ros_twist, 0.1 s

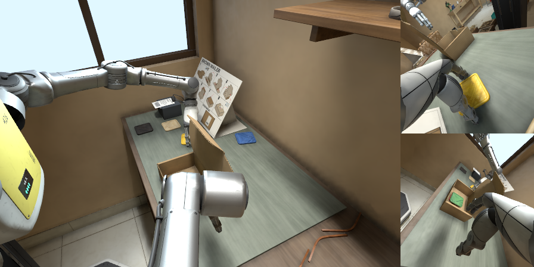R 517 -202 173, 10 5 -99, 17 98 6, 96, tips 10 -5 133, 25 107 135, 7 107 135, -11 44 72. L 665 318 23, -1 -2 -100, 39 92 -3, 103, tips 9 8 134, 26 -111 135, 7 -110 135, -11 -44 71. Base. Camera 362 -557 690, 31 76 -58, 91 -42 -6

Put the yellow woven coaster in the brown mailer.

right_twist: {linear: {x: 0.000, y: 0.000, z: 0.000}, angular: {x: 0.00, y: 0.00, z: 0.00}}
right_gripper: {position: 0.096}
right_thumb: {thumb_x: 0.000, thumb_y: 0.000, thumb_z: 0.000}
right_index: {index_x: 0.000, index_y: 0.000, index_z: 0.000}
right_middle: {middle_x: 0.000, middle_y: 0.000, middle_z: 0.000}
right_ring: {ring_x: 0.000, ring_y: 0.000, ring_z: 0.000}
left_twist: {linear: {x: 0.000, y: 0.000, z: 0.000}, angular: {x: 0.00, y: 0.00, z: 0.00}}
left_gripper: {position: 0.101}
left_thumb: {thumb_x: 0.000, thumb_y: 0.000, thumb_z: 0.000}
left_index: {index_x: 0.001, index_y: 0.029, index_z: 0.000}
left_middle: {middle_x: 0.009, middle_y: 0.050, middle_z: -0.001}
left_ring: {ring_x: 0.000, ring_y: 0.000, ring_z: 0.000}
cmd_vel: {linear: {x: 0.000, y: 0.000}, angular: {z: 0.00}}
